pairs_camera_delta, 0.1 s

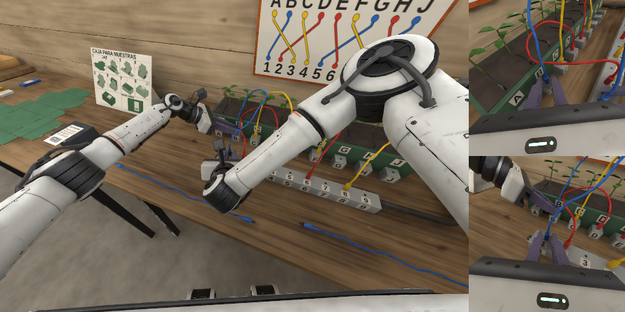R -17 -7 558, 3 -32 95, 100 2 -2, 23. L 2 -108 647, 78 20 60, 31 71 -63, 23. Base. Camera 463, 0 -67 -74

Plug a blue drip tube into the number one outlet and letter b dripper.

R: position x=+0 y=+1 z=-3 rotation rx=-0.3 ry=+0.0 rz=+0.0 grip=+1 | L: position x=-3 y=+0 z=-1 rotation rx=-0.1 ry=-0.3 rz=+0.1 grip=+2 | base forward=+0 left=+0 turn_left=+0.0
